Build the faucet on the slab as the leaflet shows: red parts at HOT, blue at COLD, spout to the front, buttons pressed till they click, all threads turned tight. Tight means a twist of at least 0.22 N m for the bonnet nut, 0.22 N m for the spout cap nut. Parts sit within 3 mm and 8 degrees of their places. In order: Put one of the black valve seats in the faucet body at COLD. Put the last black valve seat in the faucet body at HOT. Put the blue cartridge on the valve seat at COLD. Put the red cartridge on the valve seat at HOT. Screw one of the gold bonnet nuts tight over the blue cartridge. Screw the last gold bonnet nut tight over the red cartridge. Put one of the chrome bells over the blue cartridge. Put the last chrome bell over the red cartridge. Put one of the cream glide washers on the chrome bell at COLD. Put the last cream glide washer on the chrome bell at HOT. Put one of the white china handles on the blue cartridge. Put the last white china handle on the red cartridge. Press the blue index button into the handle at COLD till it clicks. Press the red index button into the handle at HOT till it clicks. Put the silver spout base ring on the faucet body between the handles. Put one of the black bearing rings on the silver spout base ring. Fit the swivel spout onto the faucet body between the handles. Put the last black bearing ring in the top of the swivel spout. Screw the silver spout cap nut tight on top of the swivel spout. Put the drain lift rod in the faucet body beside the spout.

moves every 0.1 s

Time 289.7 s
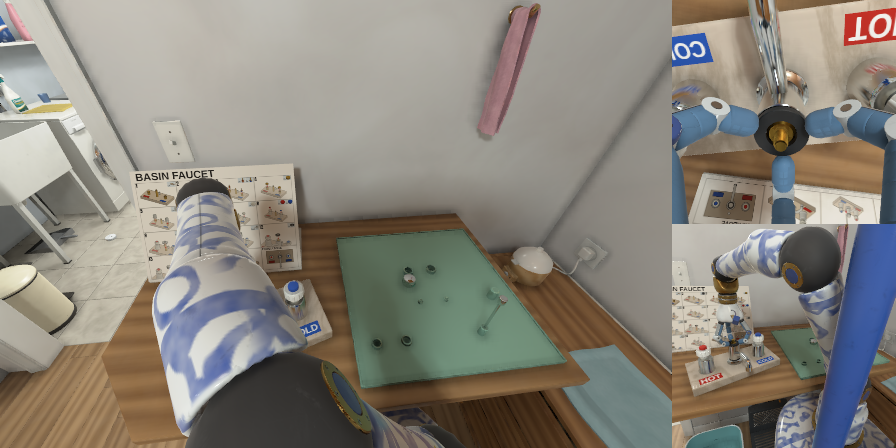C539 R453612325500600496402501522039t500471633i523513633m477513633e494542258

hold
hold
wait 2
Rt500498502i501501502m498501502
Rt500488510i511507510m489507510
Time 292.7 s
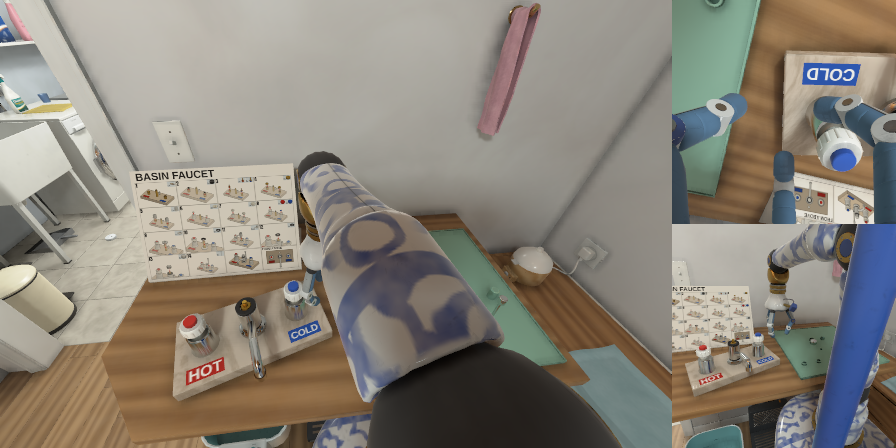C539 R495605332499600497400499508055t500461647i529517647m472516647e517533256

R536508512501496499500t500503499i493496498m507496498
R536509514501496499500t500503500i499500500m501500500
R536509514501496499500t500505500
R535509515500496499500t500504501
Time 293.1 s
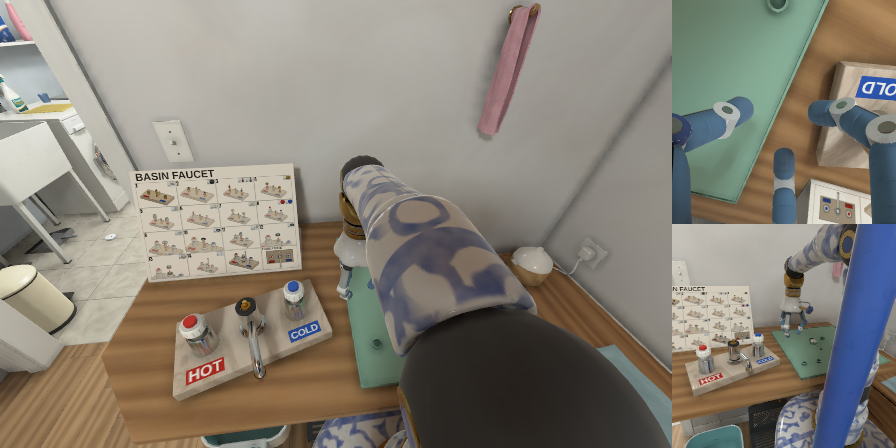C539 R512609339499600497400499501046t500466647i525515646m475515647e522532261

R534508516500496499500t500503500
R534508518501497500500i501500500m499500500
R534508518501497500500
R533509519501496499500
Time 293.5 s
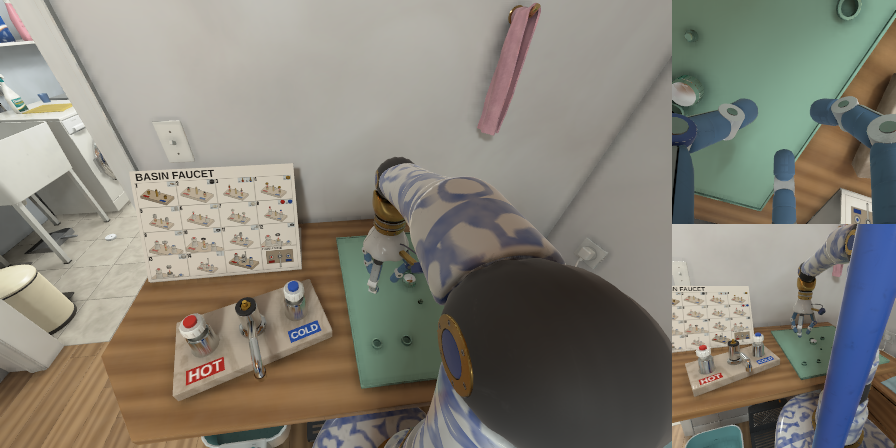C539 R527613347498600497400498495046t500469647i527516647m473515647e530531269

R532509520501496499500
R532510520501497499500
R531510520501497500500
R526509519
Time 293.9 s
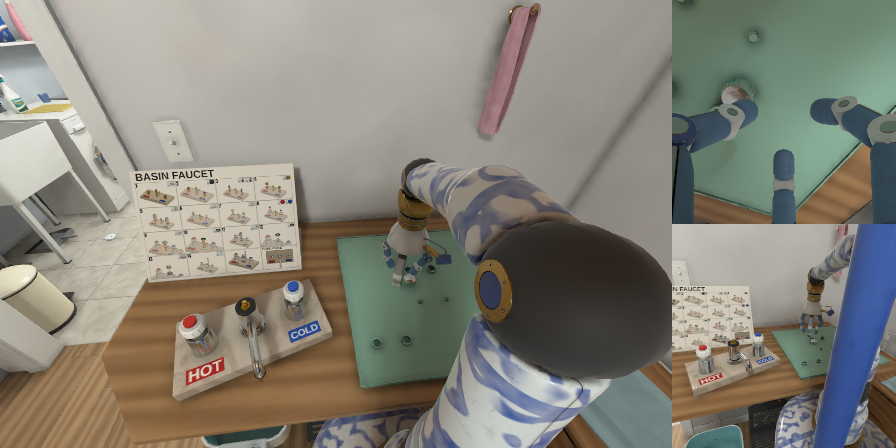C539 R540617355498600498401498490046t500469647i527515647m473515647e539532278

R523509517501498499500
R518510514e519505514
R512509510
R507508505
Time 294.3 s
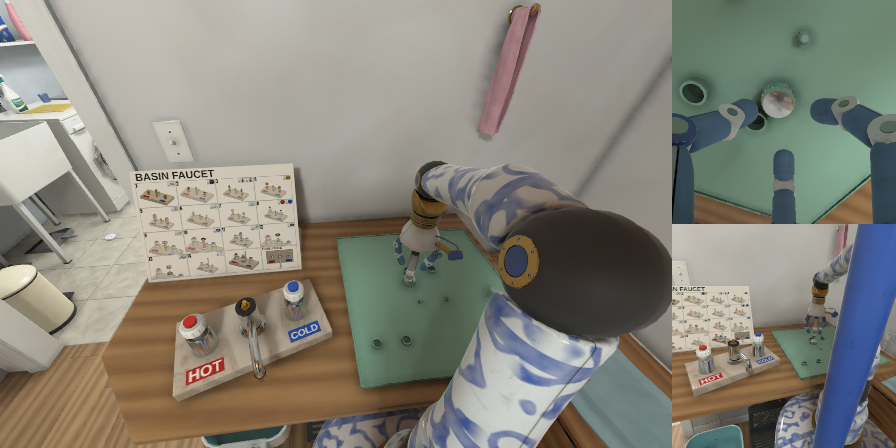C539 R548621361499600498401499488046t500469647i527515647m473515647e547535285

R501507502
R500504500
R500501500500499500500
hold
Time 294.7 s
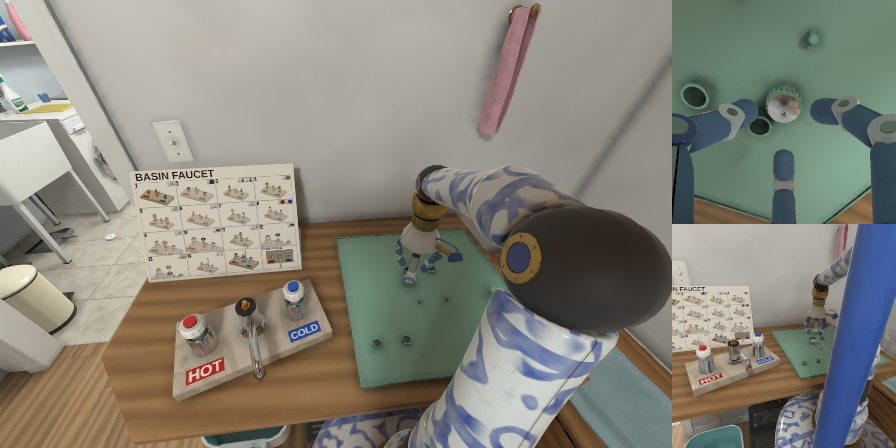C539 R549623362499600499401499488046t500469647i527515647m473515647e548535285

hold
R500507499
R501515499
R501519500
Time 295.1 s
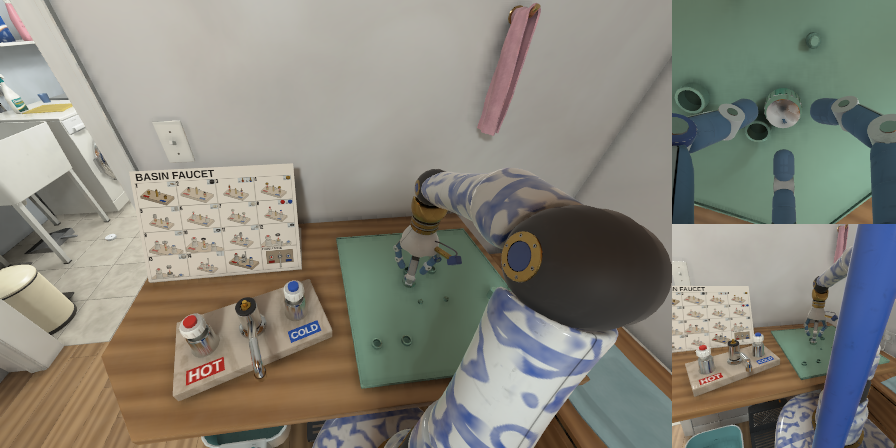C539 R549626362499600499401499487046t500469647i527515647m473515647e549535286

R500518500
R499514499
R500508500
R500504500
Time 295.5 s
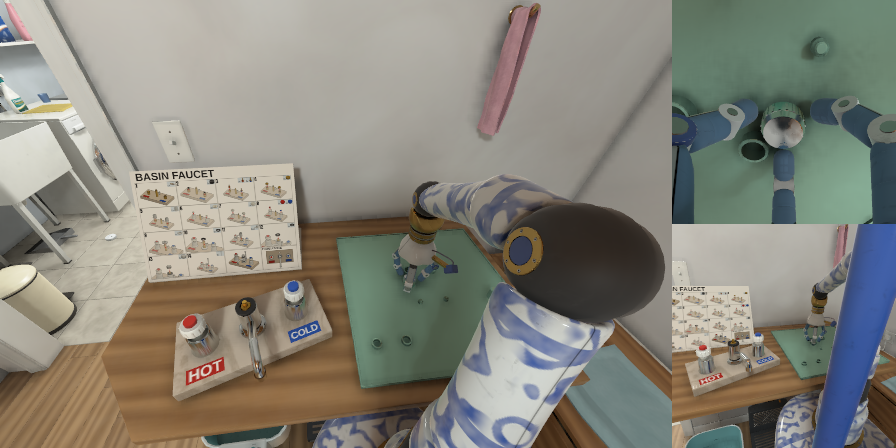C539 R549633362499600498401499487046t500469647i527515647m473515647e551536288

hold
hold
Rt500503500i498499500m503498500
Rt500505500i496498500m505497500
Rt500505500
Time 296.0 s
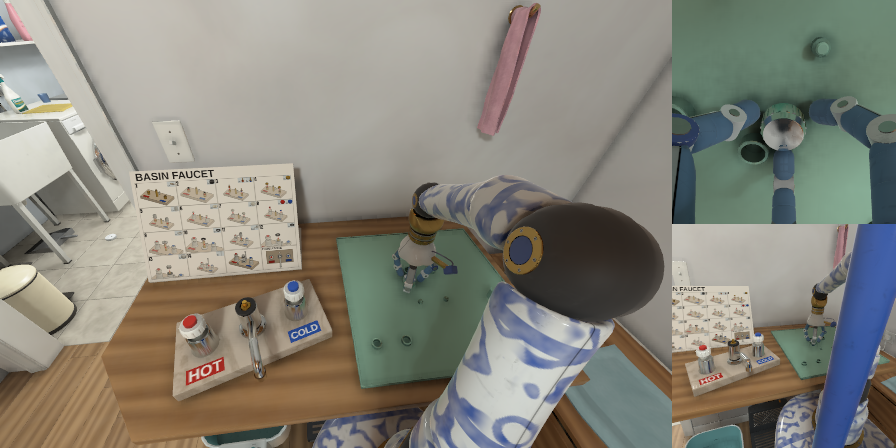C539 R549633362499600499401499487042t500472647i525515647m475514647e551536289

Rt500505500i496498500m505497500
Rt500505500i496497500m505497500
Rt500505500i496497500m505497500
Rt500501500i496497500m501500500
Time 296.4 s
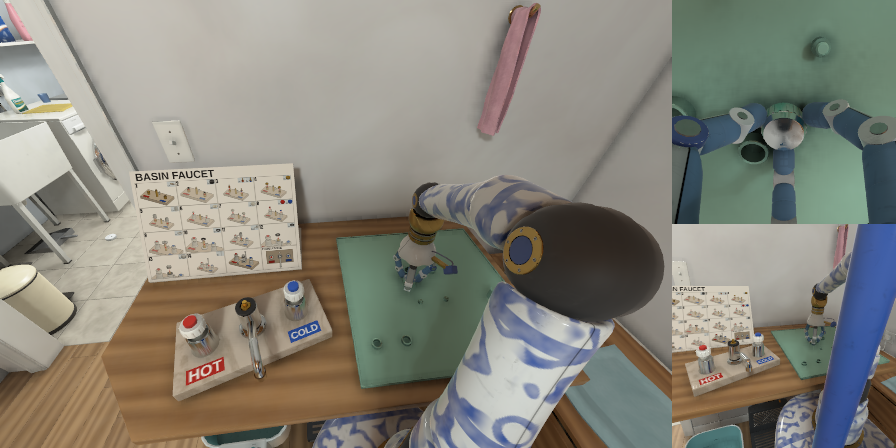C539 R549633362499600499401499487032t500477647i521512647m479512647e551536288

Ri495498500m500500499
Rt500505498i496498498m507496497
Rt500510496i491495495m513492494
Rt500512495i489494494m515491493
Rt500510496m513492494
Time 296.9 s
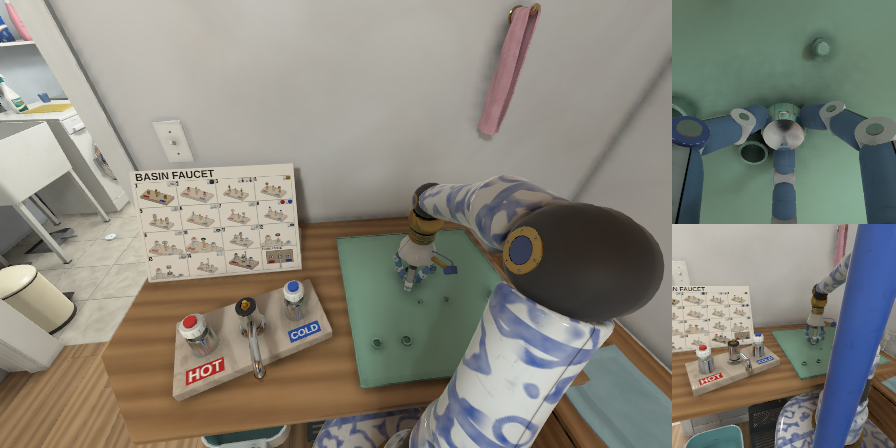C539 R549633362499600499401499487028t500478646i519511646m481511647e551536289

hold
hold
R498492499
R493484498500499500500
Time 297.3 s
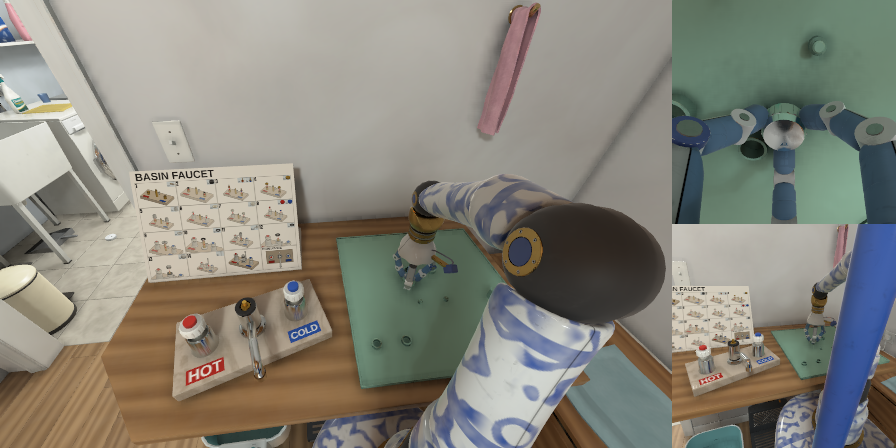C539 R548632362499600499401499487028t500478646i519511646m481511647e550536288

R480479493500496500500
R465476487500493500500t500510496i489494495m514491493
R454475483500491500500t500512495i487493494m515490492
R450476482500490501500t500513495i486492493m517489492
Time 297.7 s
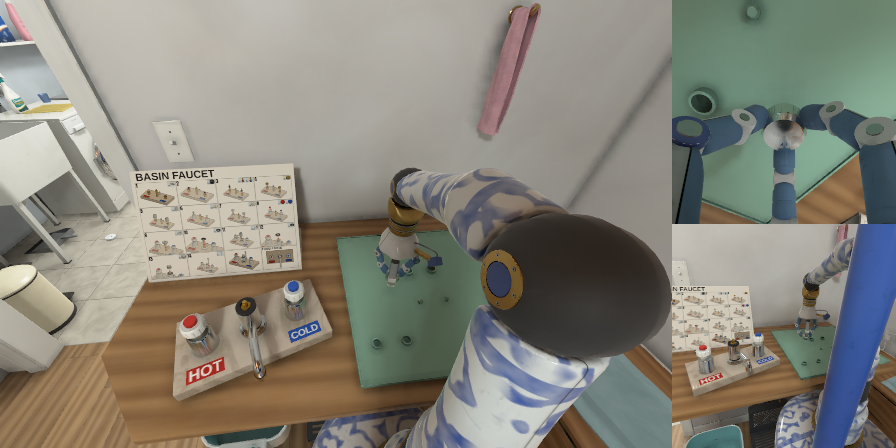C539 R535622357500600499402499478028t500479646i519511646m481511647e541533280

R448477482500488501500i485491492m517488491
R447478481499487501500
R446478481499486501500
R446478482499486501500
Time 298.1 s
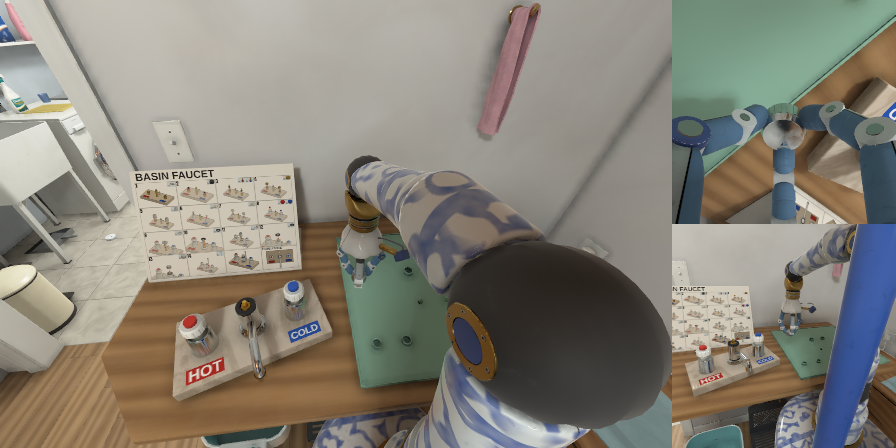C539 R510611347499600499409499458027t500479646i518510646m481511647e531531271

R445478481500485500500
R446478481500485501500
R446478481499486501500
R447479481499486501500
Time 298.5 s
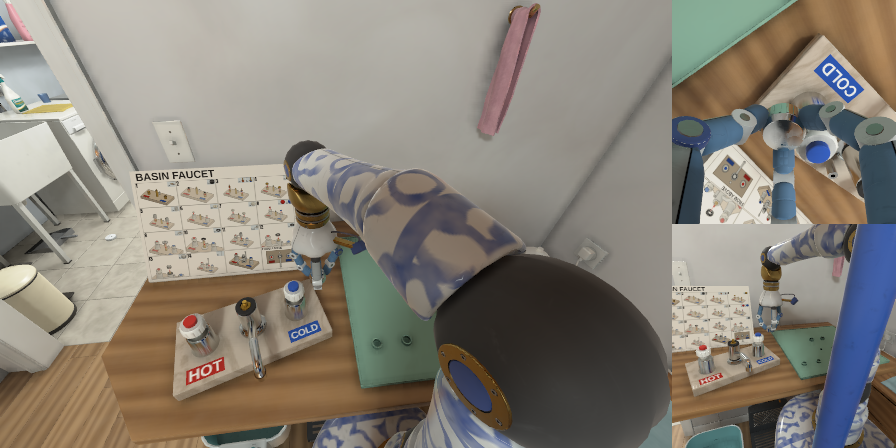C539 R490603340500600499419499442027t500479646i518510646m481511647e528531269

R446480482499486501500
R446481481500487501500e512503533
R446485482500489501500e510506543
R449491483499490502500
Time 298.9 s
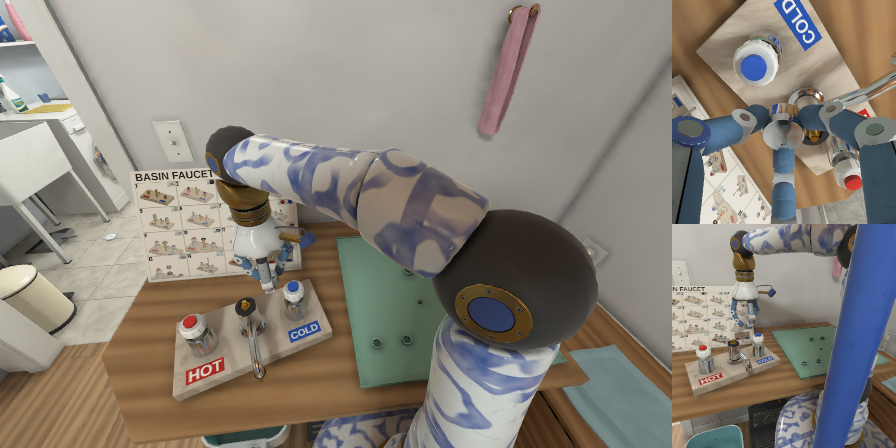C539 R464595330500600499433499426027t500479646i518510646m481511647e531533281

R457502485499492502500
R469512489500494501500
R483515494
R493514499500498501500
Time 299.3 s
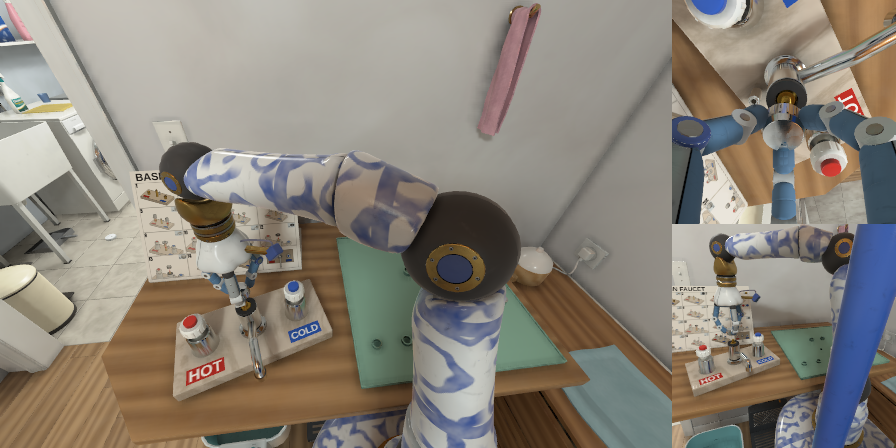C539 R453600326500600499439499421027t500479646i518510646m481511647e528536293

R499509500
hold
hold
hold
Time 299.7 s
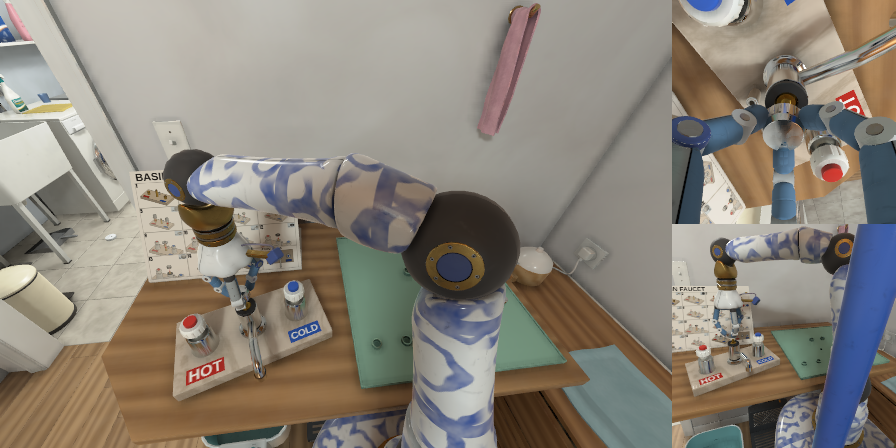C539 R453601326499600499439499421027t500479646i518510646m481511647e528536293

R502503499
R503506498t500514494i486492493
R502508498
R501508499
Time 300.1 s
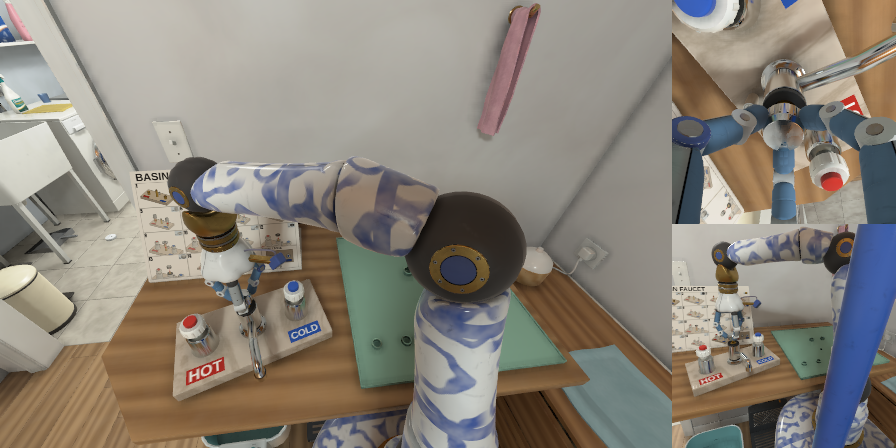C539 R454604325499600499439499421027t500479646i518510646m481511647e529536292

R500508500
R500506500
R500504500
hold
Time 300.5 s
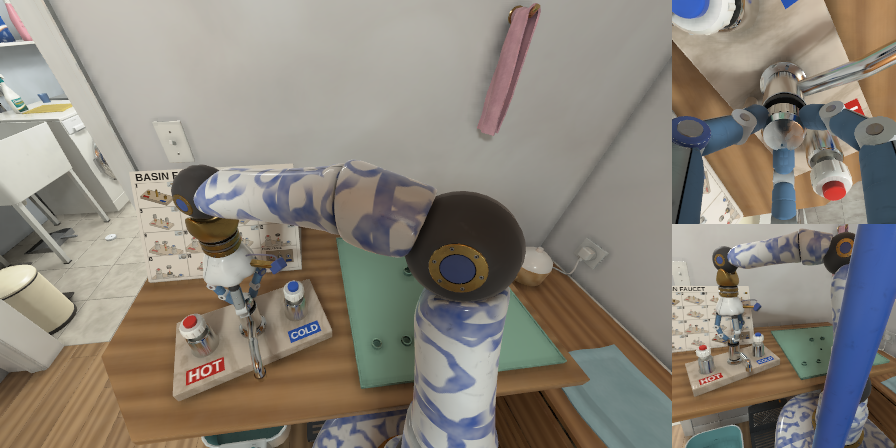C539 R454606325499600499439499421027t500479646i519510646m481511646e528536293

hold
R500500500500516500500
R500500500499533500500
R500500500499545500500
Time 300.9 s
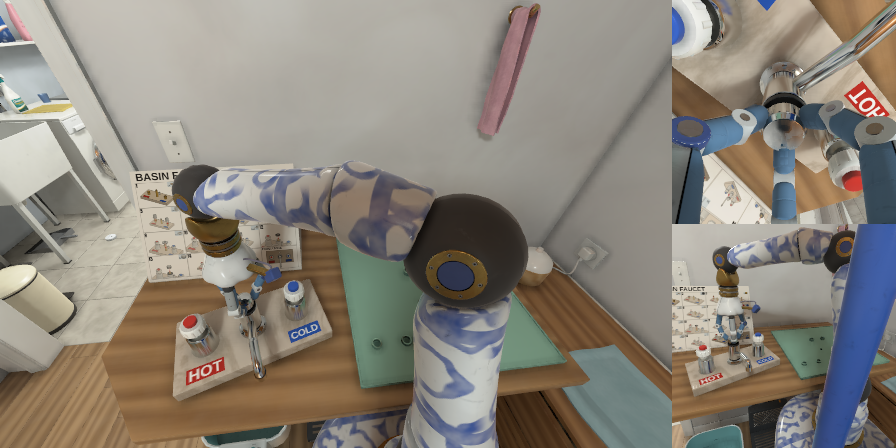C539 R454606325499600499422498437027t500479646i519510646m481511646e528536291

R500500500499551500500
R500500500499554500500
R500500500499555500500
R500500500499555500500
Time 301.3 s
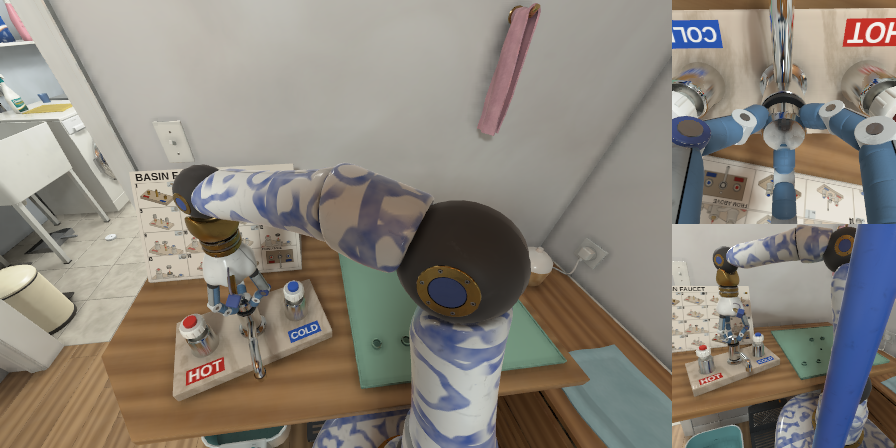C539 R454606325499600499402499522027t500479646i519510646m481511646e525535287

R500500500499555501500
R500500500499555501500
R500500500499554500500
R500500500499554500500
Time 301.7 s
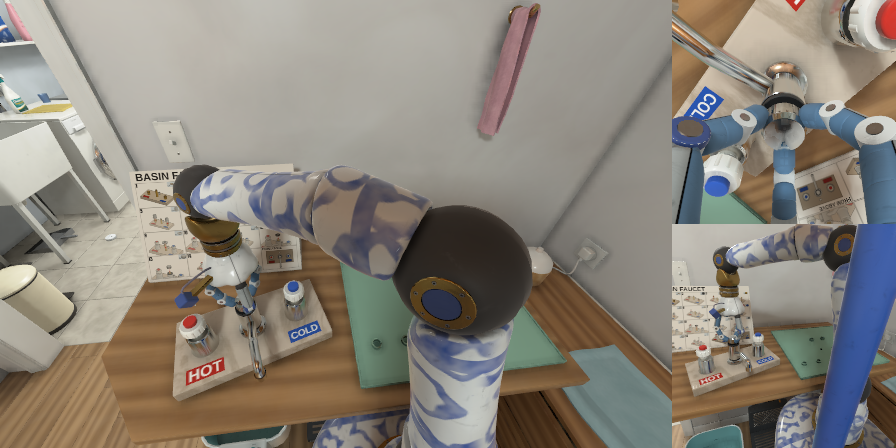C539 R454607325499600499441501581027t500479646i519510646m481511646e524534284

R500500500499554501500i484493493m515488492
R500500500499555501500
R500499500499555501500
R500499500500555500500
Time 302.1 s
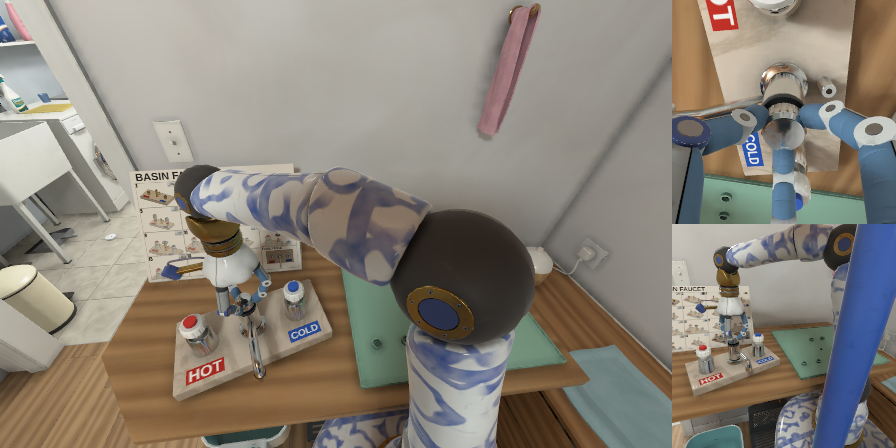C539 R454607325498600498518502598027t500479646i519510646m481511646e523534283

R500500500500555500500
R500500500499554501500
R500499500499554501500
R500499500499555501500
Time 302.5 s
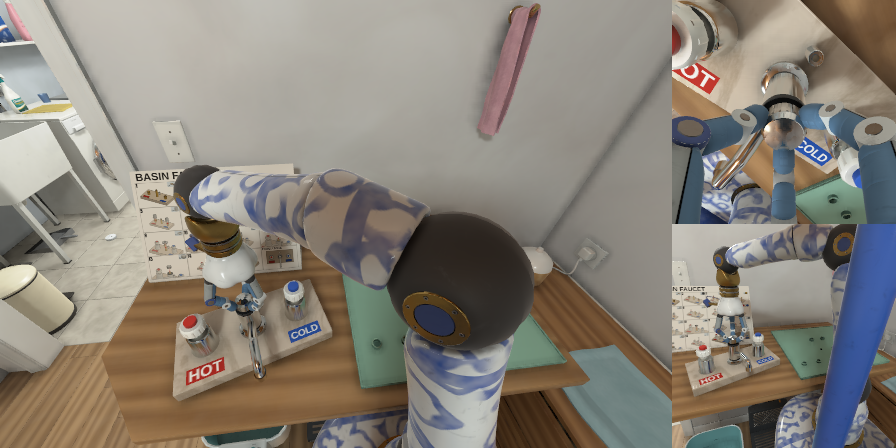C539 R454607325499600498589502545027t500479646i519510646m481511646e523534282

R500499500500553501500
R500499500500543500500
R500499500500531500500
R500499500500517500500
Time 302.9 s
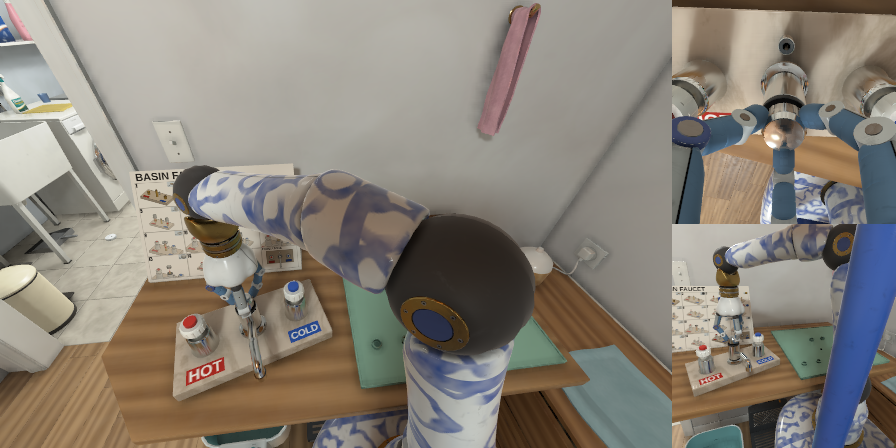C539 R454607325499600499599501490027t500478647i519510646m481511646e522534281

R500499500500506501500
hold
hold
R500500501500500499500t500511495i488495494m512491494
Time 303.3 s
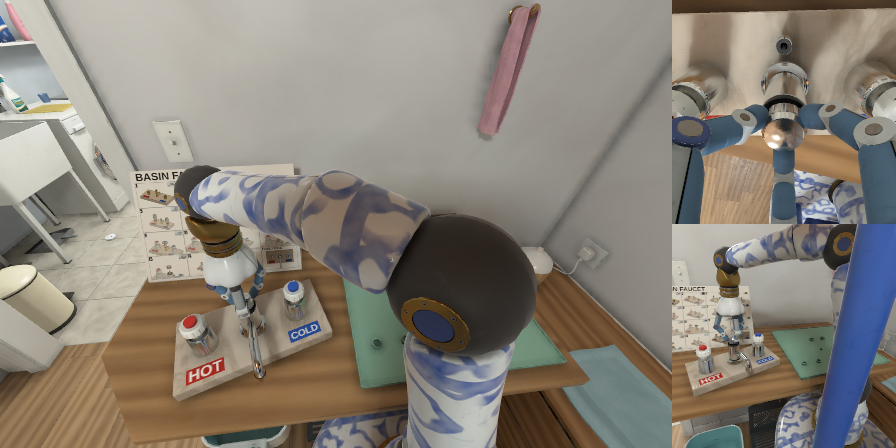C539 R454607325498600499599502487027t500479647i519510646m481511646e522534281

Rt500504499i496498499m504497499
Rt500499500i501500500m499500500
Rt500498500i501500500m499500500
R500500500t500498500i502501500m499501500
Rt500498500i502501500m499501500
Rt500496500i504503500m497502500
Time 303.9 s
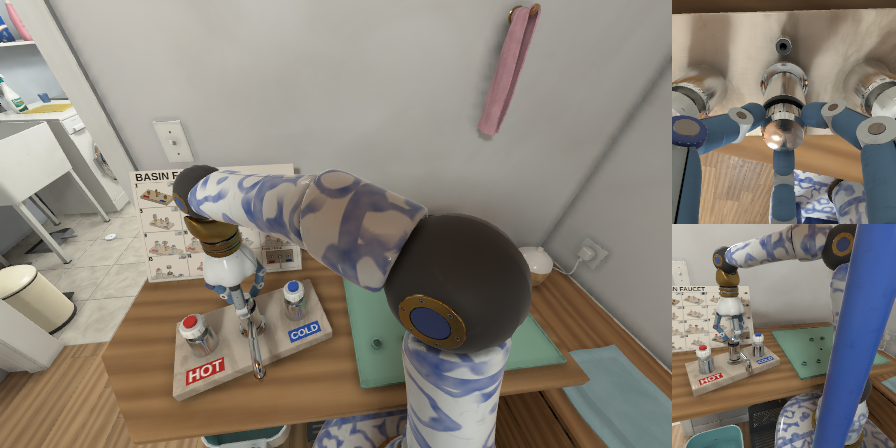C539 R454607325499600499599501487033t500476647i521512647m479512647e522534281

Rm496502500
Rt500497500m497501500
hold
R500500500500498500500
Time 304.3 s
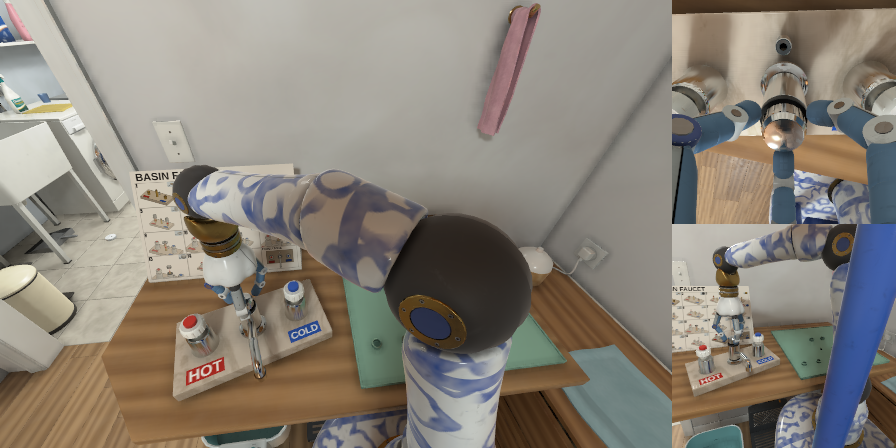C539 R454607325499600499599501487041t500472647i524514647m475514647e522534281

R500500500501484500500
R500500500501468500500
R500499500500456500500
R500500500500448500500e503501505
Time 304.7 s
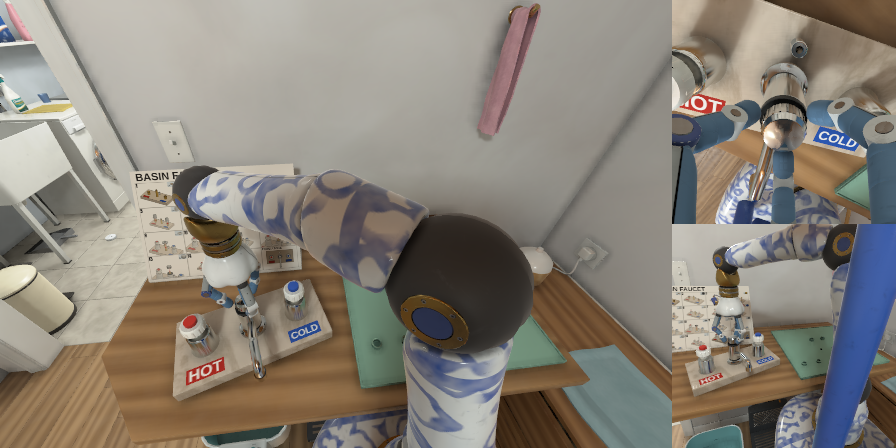C539 R454607325499600499598501519041t500472647i524514647m475514647e522534281

R500500500501445500500
R501500500501444500500
R500499500500444500500
R500500500500444500500
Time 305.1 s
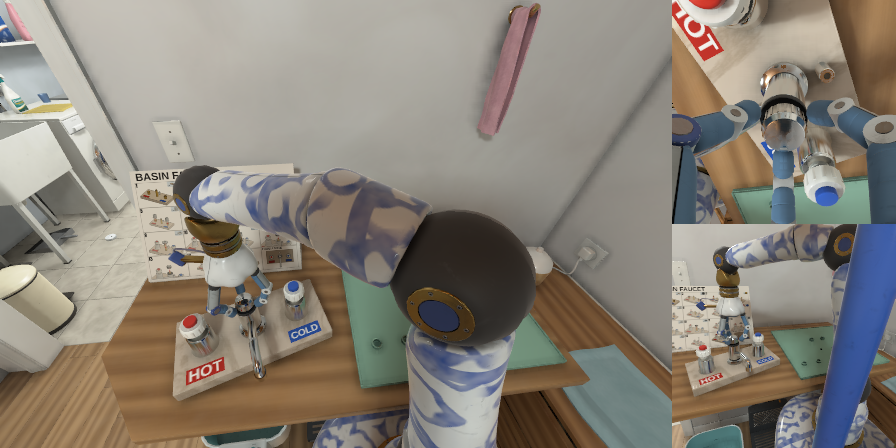C539 R454607325499600499543502590041t500472647i524514647m475514647e523534283

R500500500501445500500
R500500500501445499500
R500500500500444499500
R500500500500444500500e503501507
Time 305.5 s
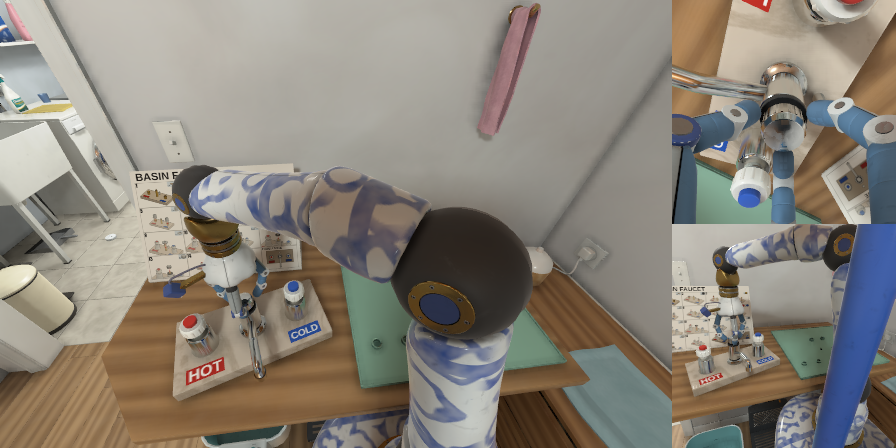C539 R454607325499600499463501593041t500472647i524514647m475514647e524534284

R500500500500444500500
R500500500501445500500
R500500500501445500500
R500500500500444499500
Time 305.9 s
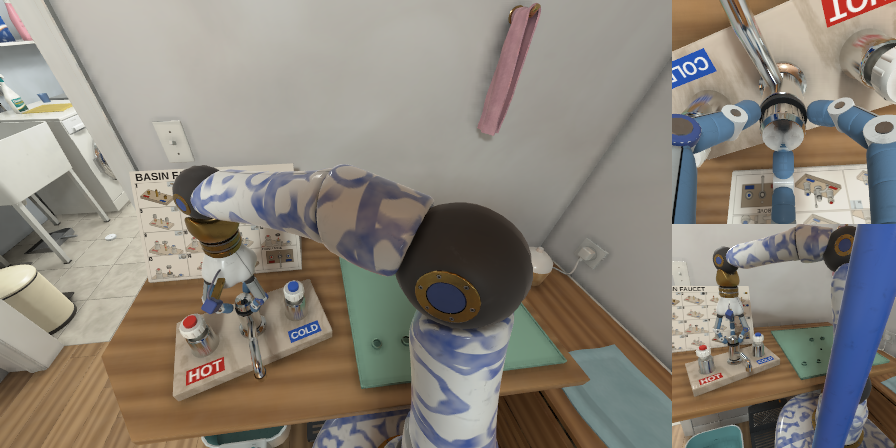C539 R454607325499600499406499535041t500472647i524514647m475514647e525534286

R500500500500444499500e504503511
R500500500500445500500
R501500500500445500500
R500500500501444500500
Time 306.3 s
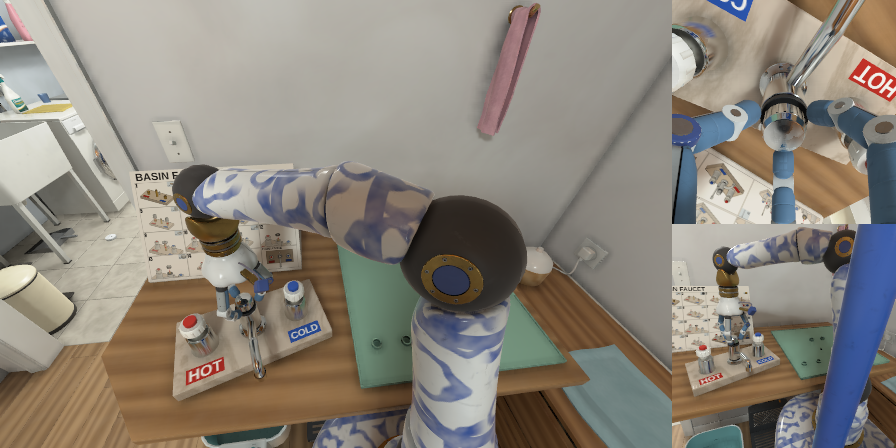C539 R454607325499600498411499454041t500472647i524514647m475514647e527536290

R500500500501444500500e507504514
R500500499500445500500
R500500500500445500500
R499500500500445500500
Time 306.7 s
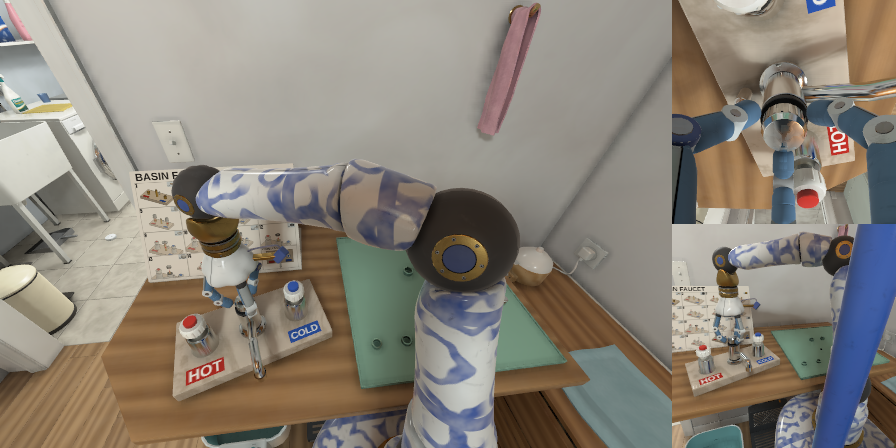C539 R454607325499600498475498403041t500472647i524514647m475514647e530538297

R500500500500444500500
R500501500500447500500
R500500500501460500500e506511520
R500500500501475500500t500504500i497498500m504499500
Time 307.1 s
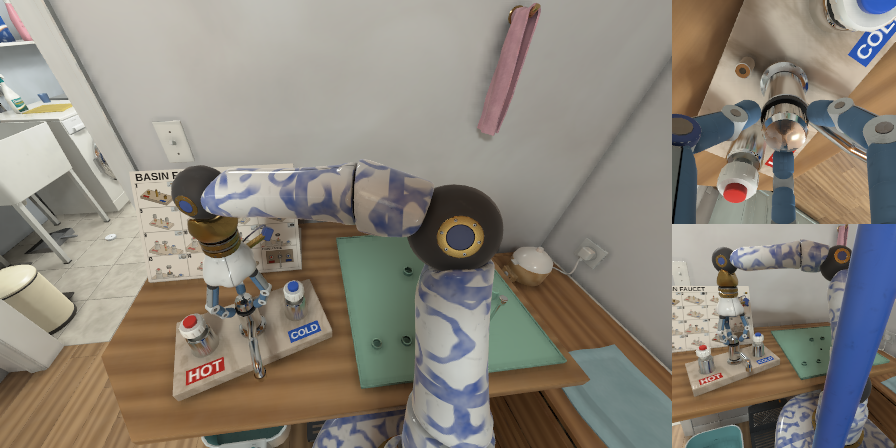C539 R454606325500600499547499412041t500472647i524514647m475514647e533542306

R500500500500488500500t500506500i496497500m506497500
Rt500506500i496497500
Rt500506500i495497500m505497500
Rt500506500i498499500m505497500
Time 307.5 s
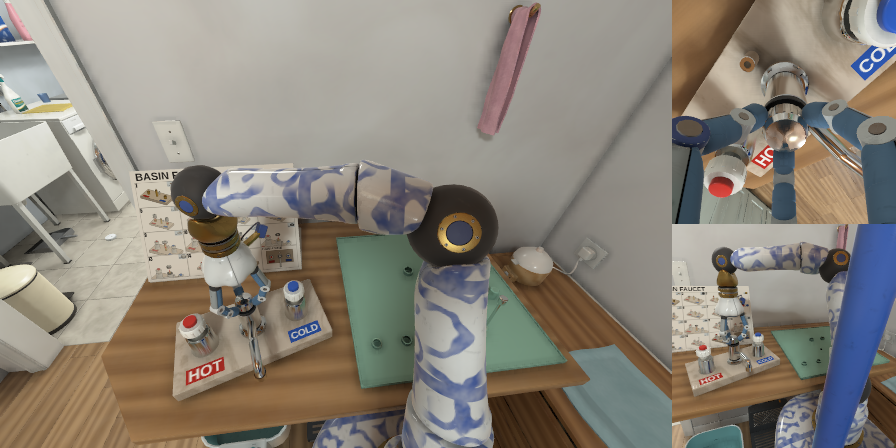C539 R454606325500600499556499417030t500478647i521512647m480511647e533543308

Rt500502499i498499499m503499499
Rt500506497i492496496m509495496
Rt500511495i485492493m515492492
R501500500500503500500t500510495i487493494m513493493
R501500500500517500500t500509496
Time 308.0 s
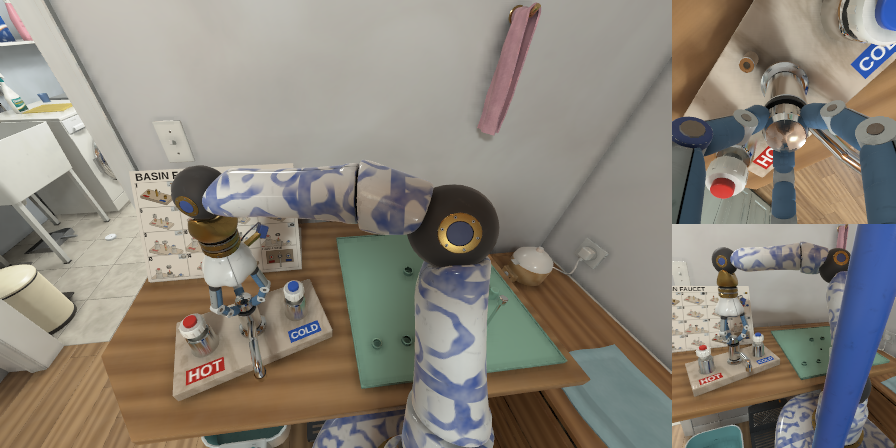C539 R454607325500600499555499416027t500479647i520511646m482511647e534543308

R501499500500533500500
R501499500500547500500t500510496i486493494m514492493
R501499500500556500500t500512495i485492493m515492492
R501499500500559500500t500513494i483491492m517491491
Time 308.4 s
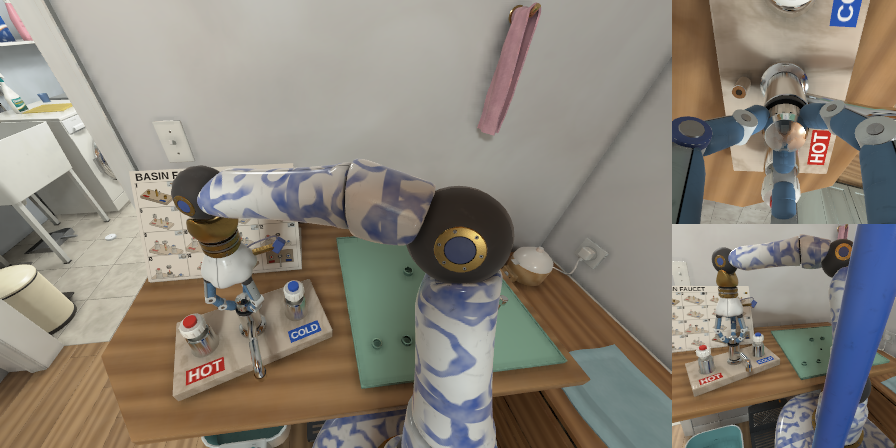C539 R454607325500600499483499401027t500479646i520511646m482510647e531539299

R501499499500560500500
R500499499500560500500
R500499499499559500500
R500498499499559500500
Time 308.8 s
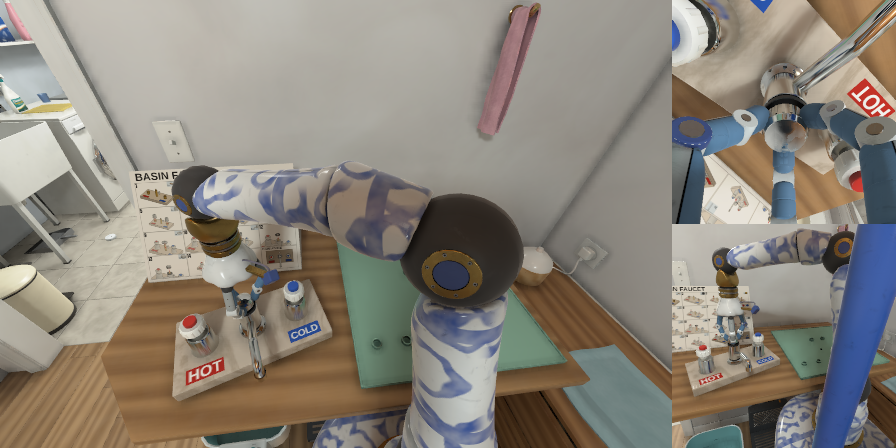C539 R454607325500600498413499451027t500480646i520511646m482510646e527536291

R500498499500558500500
R500498499500558500500
R500498499500559500500
R500498499500559500500
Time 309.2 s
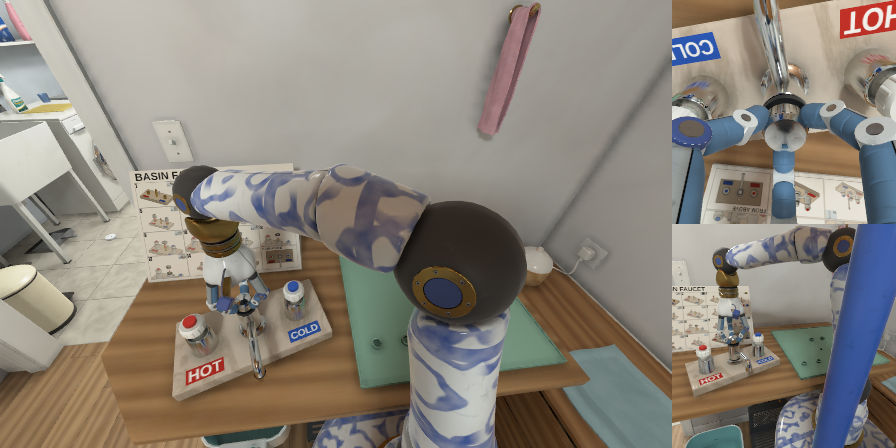C539 R454607325500600498403500525027t500479646i520511646m482510646e525535287

R499498499500559500500
R499498500500559501500
R499498500500559501500
R499498500500559500500
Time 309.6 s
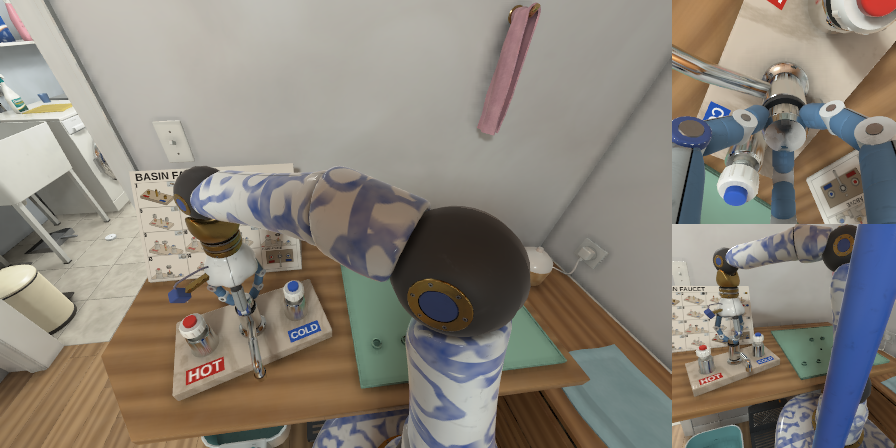C539 R454607325500600498469502595027t500479646i519510646m482510646e524534284

R499498500500559500500
R499498500500558500500
R499498500500558500500
R499498501500559500500
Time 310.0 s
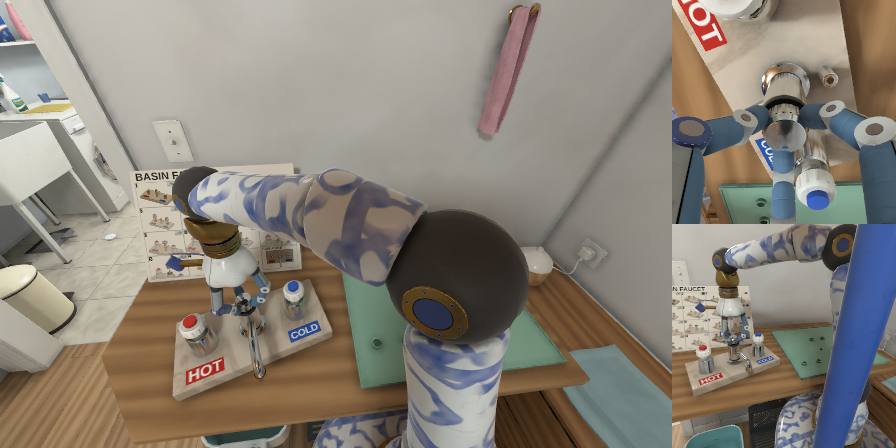C539 R454607325500600498553502585027t500479646i519511646m482510646e523534283

R500498501500559500500
R500498501501559500500
R500498501501557500500
R500498501500547501500
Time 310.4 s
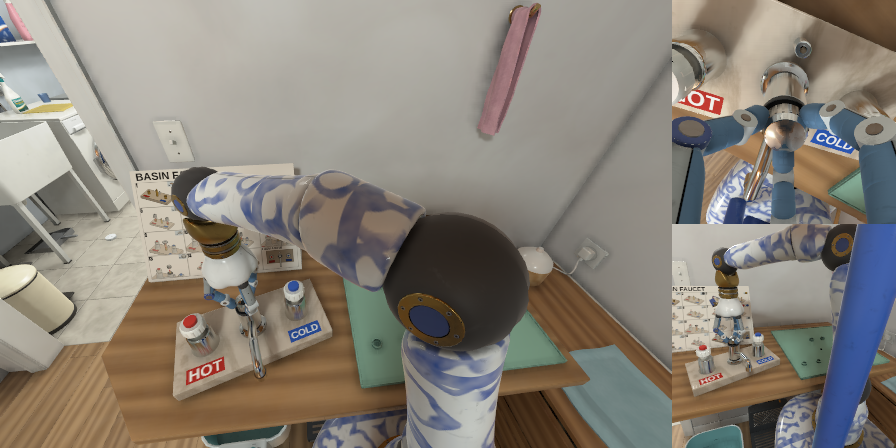C539 R454607325500600499599500516027t500479646i519511646m482510646e522534282

R500498501500533501500
R501498501500518500500
hold
hold
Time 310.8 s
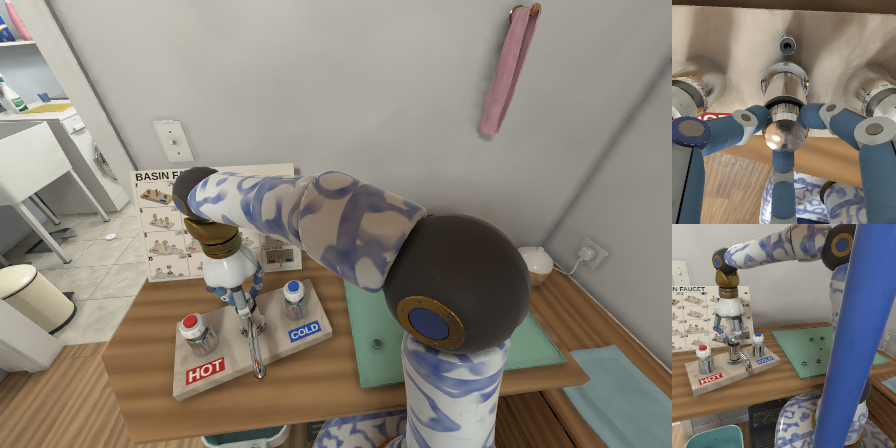C539 R454607325500600498600500493027t500479646i520510646m481510647e522534281

Rt500510496i488493494m513494494
Rt500503498i496498498m505498498
Rt500499500i501500500m499500500
Rt500499500i501501500m499501500
Rt500499500i501501500m499501500
Rt500498500i502501500m499501500
Rt500495500i504503500m496503500
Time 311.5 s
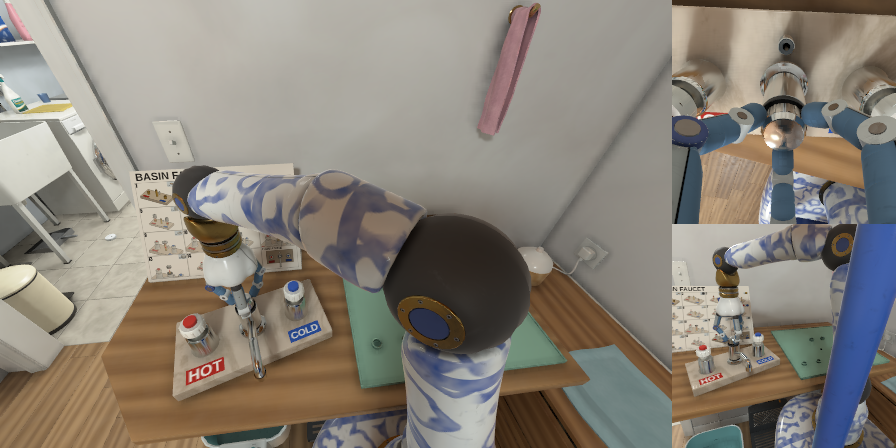C539 R454607325499600499600500494033t500476647i521512647m479511647e522534281

Rt500495499m496504499
Rt500497500
Rt500499500m499501500
R500500500500497500500
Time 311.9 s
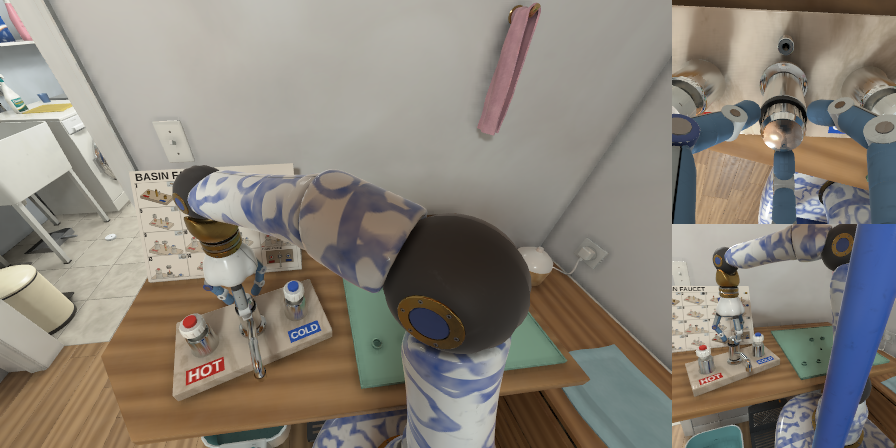C539 R454607325500600499600500494041t500472647i525514647m475515646e522534281

R500500500500483500500
R500500500500467500500
R500499500501454500500e503500504
R500499500501447500500
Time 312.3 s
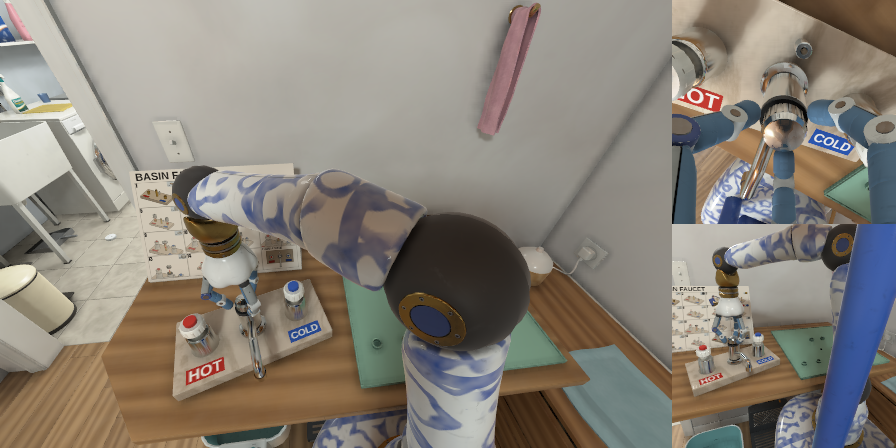C539 R454607325500600499596501528041t500471647i525514647m475514647e522534282

R500500500500444500500
R500500500500442500500
R500500500500442500500
R500500500500442500500
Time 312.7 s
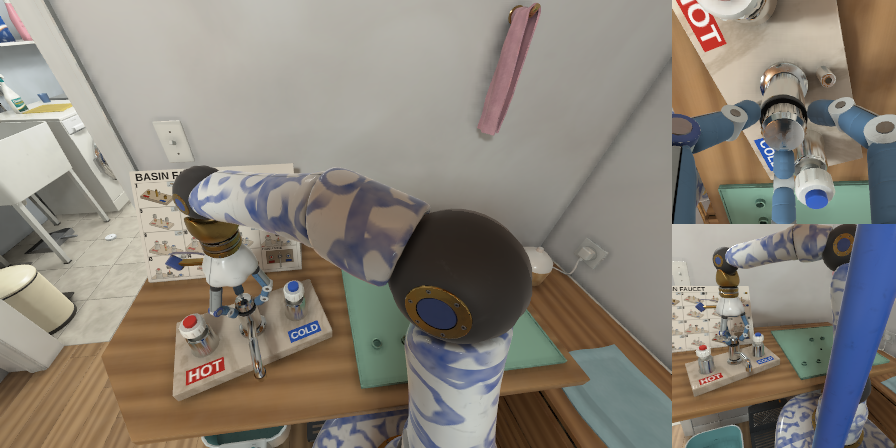C539 R454607325499600499543501590041t500471647i525514647m475514647e523534283

R500500500500443500500
R500500500500443500500
R500500500500442500500
R500500501500442500500e504501507
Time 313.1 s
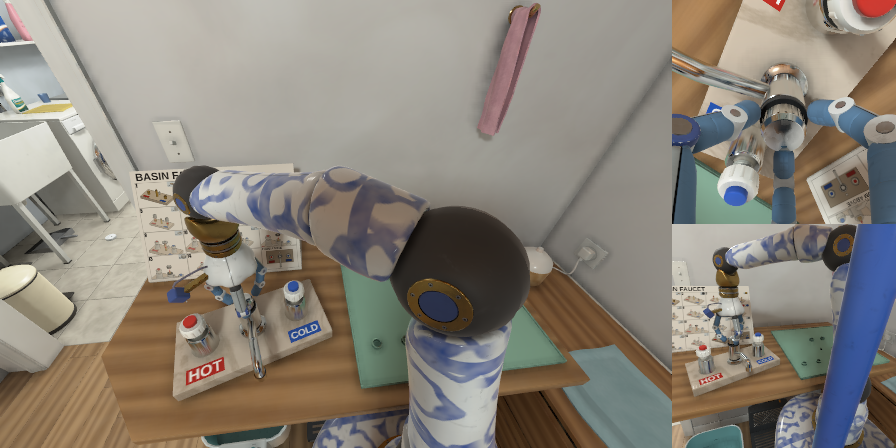C539 R454607325499600498449501586041t500471647i525514647m475514647e524534284

R500500500501443500500
R500500500501443500500
R500500499500443499500
R500500500500442499500
